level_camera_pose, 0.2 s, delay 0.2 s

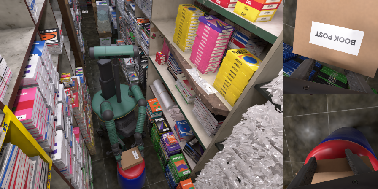R -179 1637 676, 10 97 -24, -43 26 86, 69. L 39 1638 780, 14 97 -20, -40 24 89, 69. Base. Camera 2130, 2 71 71, 100 -3 0
R455909419510597476457526586069 L510909445514597480460524589069 B500500500

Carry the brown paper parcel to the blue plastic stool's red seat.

R457913419509597476455525586069 L505912442513596477460526588069
